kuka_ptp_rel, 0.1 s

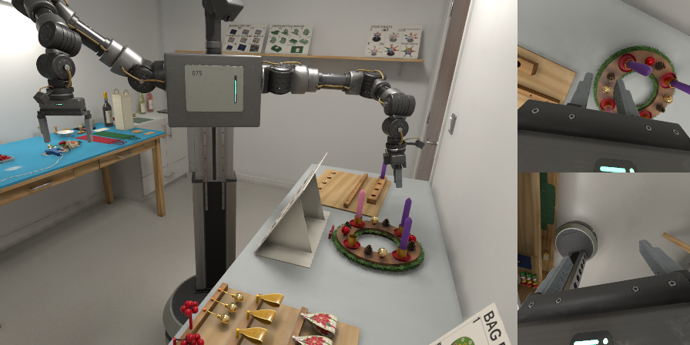R joints -13 129 5 133 -56 20 146, 344 -451 375, 0 0 -100, 0 -100 0, 110. L joints 77 88 -89 98 -75 -14 -14, 365 666 202, 9 20 -98, 92 -39 0, 37. Torso joints 896. Base. Camera 1397 -43 645, -92 16 -35, 16 99 3

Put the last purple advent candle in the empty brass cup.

R: PTP_REL {A1 -0.03, A2 0.06, A3 0.07, A4 0.05, A5 0.02, A6 0.01, A7 0.11}
L: PTP_REL {A1 -0.73, A2 0.93, A3 0.13, A4 -3.80, A5 1.71, A6 1.15, A7 -3.60}
